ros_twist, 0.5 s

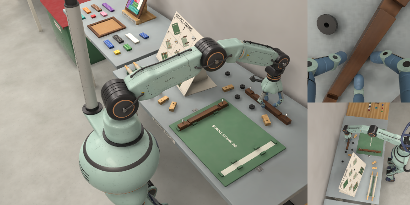R 672 -124 25, 0 0 -100, 100 -4 0, 42, tips 0 -30 146, 25 14 146, -25 14 146. Base. Camera -274 -829 1047, 33 67 -66, 86 -51 -10

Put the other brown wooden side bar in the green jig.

twist: {linear: {x: 0.000, y: 0.000, z: -0.004}, angular: {x: 0.00, y: 0.00, z: 0.00}}
gripper: {position: 0.025}
thumb: {thumb_x: 0.000, thumb_y: 0.022, thumb_z: 0.000}
index: {index_x: -0.017, index_y: -0.008, index_z: 0.001}
middle: {middle_x: 0.015, middle_y: -0.009, middle_z: 0.000}
cmd_vel: {linear: {x: 0.000, y: 0.000}, angular: {z: 0.000}}
